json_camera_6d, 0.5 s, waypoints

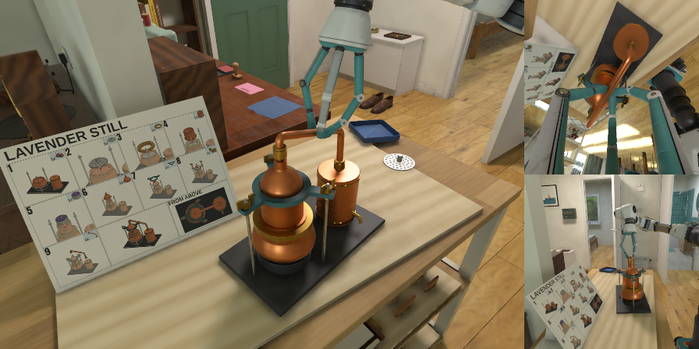R 106 -77 598, -17 90 39, 66 40 -63, 8, tips 0 -16 199, 6 5 197, -6 5 197. Base. Camera 1329, -7 -81 -58
{"arm": {"position": [0.106, -0.077, 0.598], "rotation": [0.730, -0.150, 0.667, 0.661, 0.400, -0.634], "gripper": 0.008, "thumb": [0.000, -0.016, 0.199], "index": [0.006, 0.005, 0.197], "middle": [-0.006, 0.005, 0.197]}, "base": [0.000, 0.000, 0.000]}

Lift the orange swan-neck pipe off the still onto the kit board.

{"arm": {"position": [0.141, -0.106, 0.595], "rotation": [0.808, -0.094, 0.581, 0.554, 0.454, -0.698], "gripper": 0.000, "thumb": [0.000, 0.002, 0.193], "index": [0.004, -0.008, 0.193], "middle": [-0.004, -0.009, 0.193]}, "base": [0.000, 0.000, 0.000]}
